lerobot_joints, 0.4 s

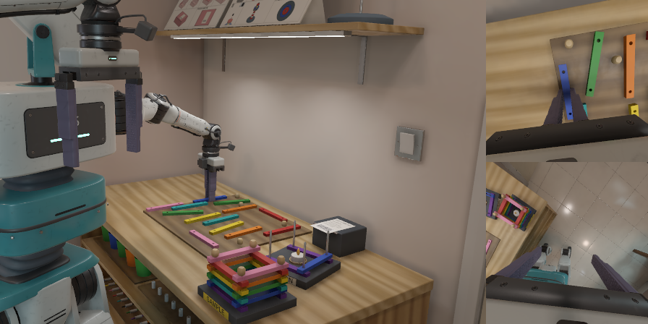R joints 137 31 -99 100 -47 98 -110, 356 -110 405, 0 0 -100, 0 -100 0, 128. L joints 94 116 -125 43 -67 67 -14, -26 805 22, 0 0 -100, 89 -46 -1, 17. Torso joints 382. Base. Camera 925 -667 572, -47 85 -23, 87 49 3
{"right_j1.pos": 137.4, "right_j2.pos": 30.5, "right_j3.pos": -99.2, "right_j4.pos": 100.4, "right_j5.pos": -47.3, "right_j6.pos": 98.1, "right_j7.pos": -110.3, "right_grip.pos": 100, "left_j1.pos": 93.7, "left_j2.pos": 116.2, "left_j3.pos": -124.9, "left_j4.pos": 43.4, "left_j5.pos": -67.4, "left_j6.pos": 67.5, "left_j7.pos": -13.8, "left_grip.pos": 14, "t1.pos": 382.0, "forward.pos": 0.0, "left.pos": 0.0, "turn_left.pos": 0.0}

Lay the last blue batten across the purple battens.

{"right_j1.pos": 137.4, "right_j2.pos": 30.6, "right_j3.pos": -99.2, "right_j4.pos": 100.5, "right_j5.pos": -47.3, "right_j6.pos": 98.1, "right_j7.pos": -110.3, "right_grip.pos": 100, "left_j1.pos": 89.8, "left_j2.pos": 117.2, "left_j3.pos": -120.8, "left_j4.pos": 46.2, "left_j5.pos": -67.7, "left_j6.pos": 68.1, "left_j7.pos": -12.4, "left_grip.pos": 0, "t1.pos": 382.0, "forward.pos": 0.0, "left.pos": 0.0, "turn_left.pos": 0.0}
